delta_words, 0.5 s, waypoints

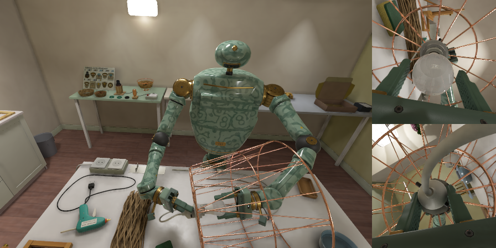R 38 631 414, 88 1 -48, 11 97 22, 38. L 148 614 422, -98 16 -11, -19 -94 29, 72. Base. Camera 794, 2 51 86, 100 -3 0

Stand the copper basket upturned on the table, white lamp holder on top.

R right 0 tipaway 0 close 38 L left 1 up 1 away 1 tipnear 30 cw 5 tipright 4 close 17
